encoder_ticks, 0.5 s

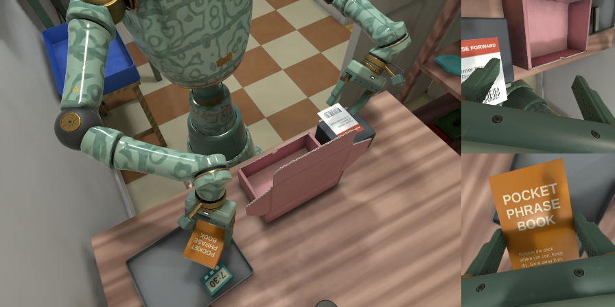R joints 64 47 -81 85 82 -99 -46, 507 -365 167, 15 -31 -94, -89 -47 1, 85. L joints 41 34 -39 81 115 -94 26, 487 158 203, -1 -68 -74, -43 -66 61, 94. Torso joints 504. Base. Camera 766 -428 930, -45 28 -85, 65 76 -9
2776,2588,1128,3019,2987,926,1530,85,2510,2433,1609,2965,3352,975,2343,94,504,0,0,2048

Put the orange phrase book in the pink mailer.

2744,2642,1072,3297,2920,912,1551,79,2489,2424,1651,2969,3330,969,2100,94,505,0,0,2048
